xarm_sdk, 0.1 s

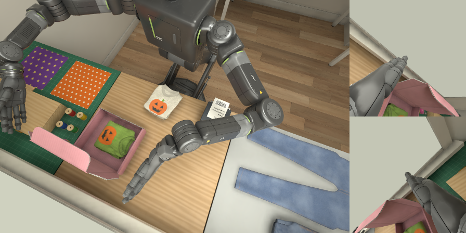R 674 -198 280, 16 96 -23, 88 -24 -41, 29, tips 61 100 76, 26 138 103, 4 151 104, -17 141 103, -39 123 86. L 626 192 281, 40 -89 -22, -78 -46 42, 29, tips 55 -104 74, 27 -143 97, 5 -153 102, -18 -145 98, -39 -120 89. Base. Camera 565 353 779, -30 -21 -93, -54 84 -1
right.set_servo_cartesian([674.4, -197.9, 280.2, -119.2, -62.1, 16.7])
right.set_gripper_position(261)
right.move_thumb(61.4, 100.1, 76.4)
right.move_index(26.0, 138.1, 103.3)
right.move_middle(4.5, 151.2, 104.5)
right.move_ring(-17.2, 140.9, 102.5)
right.move_little(-39.4, 122.8, 85.9)
left.set_servo_cartesian([626.3, 192.1, 281.2, 117.9, -62.0, -0.6])
left.set_gripper_position(258)
left.move_thumb(55.2, -104.0, 74.1)
left.move_index(26.8, -143.3, 96.7)
left.move_middle(4.6, -152.9, 102.0)
left.move_ring(-17.7, -144.9, 97.5)
left.move_little(-39.4, -120.2, 88.7)
base.move(0.0, 0.0, 0.0)

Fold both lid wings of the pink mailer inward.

right.set_servo_cartesian([674.7, -196.0, 279.9, -119.1, -62.1, 16.2])
right.set_gripper_position(251)
right.move_thumb(55.4, 103.1, 75.4)
right.move_index(27.0, 142.1, 98.4)
right.move_middle(3.9, 153.1, 101.6)
right.move_ring(-17.8, 144.3, 98.5)
right.move_little(-40.4, 123.8, 83.9)
left.set_servo_cartesian([627.4, 190.1, 281.0, 117.9, -62.0, -0.6])
left.set_gripper_position(254)
left.move_thumb(56.1, -104.3, 73.7)
left.move_index(26.9, -143.3, 96.7)
left.move_middle(4.5, -153.0, 101.9)
left.move_ring(-17.8, -145.0, 97.4)
left.move_little(-39.9, -122.1, 85.3)
